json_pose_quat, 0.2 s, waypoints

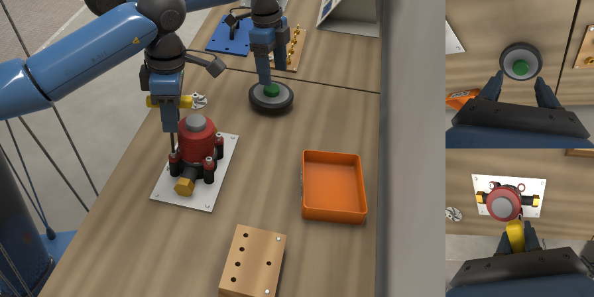R 376 101 154, 0 -1 -100, 34 -94 1, 22. L 489 412 94, 21 -5 -98, 21 98 0, 66. Base. Camera 692 -474 711, -25 67 -70, 93 36 2
{"right": {"position": [0.376, 0.101, 0.154], "rotation": [0.003, 0.985, 0.174, 0.001], "gripper": 0.022}, "left": {"position": [0.489, 0.412, 0.094], "rotation": [0.107, 0.107, 0.988, -0.013], "gripper": 0.066}, "base": [0.000, 0.000, 0.000]}

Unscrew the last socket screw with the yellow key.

{"right": {"position": [0.376, 0.101, 0.157], "rotation": [-0.001, 0.953, 0.301, -0.001], "gripper": 0.000}, "left": {"rotation": [0.107, 0.106, 0.988, -0.013]}}
